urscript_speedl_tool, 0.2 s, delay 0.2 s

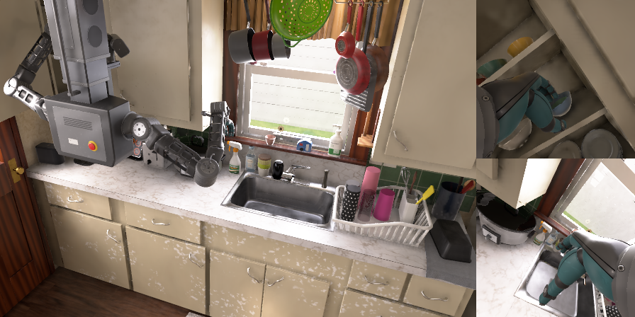R -46 761 1712, 0 100 0, 35 0 94, 96, tips 15 -12 123, 21 106 124, 4 106 125, -13 107 122. L -842 381 2106, 23 79 56, -28 61 -74, 52, tips 15 -13 124, 21 -80 125, 4 -81 125, -13 -81 121. Base. Camera 1176, 2 46 89, 100 -4 0

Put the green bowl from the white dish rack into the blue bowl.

halt
